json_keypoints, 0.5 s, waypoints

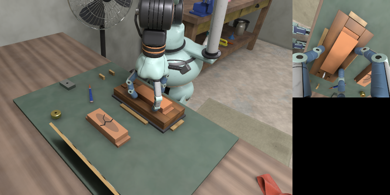R 394 253 67, -4 0 -100, 100 -4 -4, 83, tips 0 -55 147, 40 24 146, -40 24 146. Base. Camera 821 562 468, -63 -48 -61, -65 76 7
{"arm": {"points": [399.0, 253.7, 186.9, 342.3, 255.5, 69.3, 445.1, 251.3, 64.7], "thumb": [0.0, -55.4, 146.5], "index": [40.0, 24.0, 146.2], "middle": [-40.0, 23.7, 146.2]}, "base": [0.0, 0.0, 0.000]}

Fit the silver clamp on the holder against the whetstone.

{"arm": {"points": [383.5, 237.5, 216.6, 342.9, 239.3, 92.2, 446.5, 250.3, 102.6], "thumb": [0.0, -50.4, 146.9], "index": [43.7, 25.0, 146.3], "middle": [-44.1, 25.4, 146.5]}}
